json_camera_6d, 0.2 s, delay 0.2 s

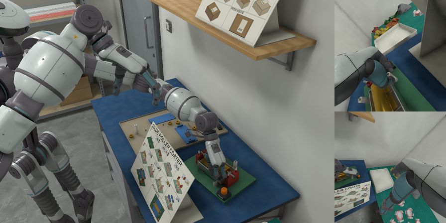R -96 -54 939, 6 83 56, 92 17 -34, 119, tips 21 -14 152, 30 130 154, 6 130 155. L 218 294 1401, 6 85 52, -38 -47 80, 15, tips 21 -40 153, 30 -75 154, 5 -76 155. Base. Camera 1118, -6 -83 -56
{"right": {"position": [-0.096, -0.054, 0.939], "rotation": [0.377, -0.539, 0.753, 0.924, 0.167, -0.343], "gripper": 0.119, "thumb": [0.021, -0.014, 0.152], "index": [0.030, 0.130, 0.154], "middle": [0.006, 0.130, 0.155]}, "left": {"position": [0.218, 0.294, 1.401], "rotation": [-0.925, 0.245, -0.290, -0.375, -0.467, 0.800], "gripper": 0.015, "thumb": [0.021, -0.040, 0.153], "index": [0.030, -0.075, 0.154], "middle": [0.005, -0.076, 0.155]}, "base": [0.000, 0.000, 0.000]}

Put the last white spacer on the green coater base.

{"right": {"position": [-0.097, -0.054, 0.939], "rotation": [0.377, -0.539, 0.753, 0.924, 0.167, -0.343], "gripper": 0.119, "thumb": [0.021, -0.014, 0.152], "index": [0.030, 0.130, 0.154], "middle": [0.006, 0.130, 0.155]}, "left": {"position": [0.218, 0.294, 1.400], "rotation": [-0.925, 0.246, -0.290, -0.375, -0.467, 0.801], "gripper": 0.028, "thumb": [0.021, -0.035, 0.153], "index": [0.030, -0.081, 0.154], "middle": [0.006, -0.083, 0.154]}, "base": [0.000, 0.000, 0.000]}
